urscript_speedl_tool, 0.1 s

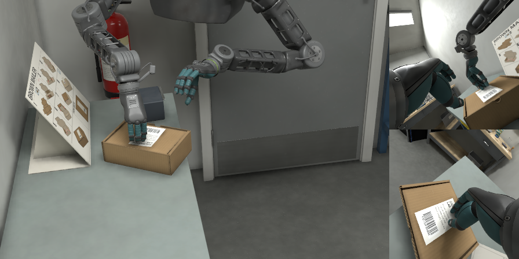R -221 983 1658, -6 97 22, 23 23 -95, 15, tips 15 33 124, 21 67 128, 4 60 125, -13 61 122. L -83 907 1749, -40 62 -68, 32 78 53, 59, tips 15 -10 125, 21 -84 125, 4 -84 126, -12 -85 121. Base. Camera 1897, -3 51 86, 100 5 0

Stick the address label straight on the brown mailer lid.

speedl(in_tool([0.051, -0.067, 0.020, 0.00, 0.00, 0.00]), a=5) # right
rq_move(211) # right
set_thumb([0.000, 0.000, 0.000]) # right
set_index([0.000, 0.000, 0.000]) # right
set_middle([0.000, 0.000, 0.000]) # right
set_ring([0.000, 0.000, 0.000]) # right
speedl(in_tool([-0.075, -0.020, -0.048, 0.00, 0.00, 0.00]), a=5) # left
rq_move(96) # left
set_thumb([0.000, 0.000, 0.000]) # left
set_index([0.000, 0.000, 0.000]) # left
set_middle([0.000, 0.000, 0.000]) # left
set_ring([0.000, 0.000, 0.000]) # left
set_base([0.000, 0.000, 0.00])
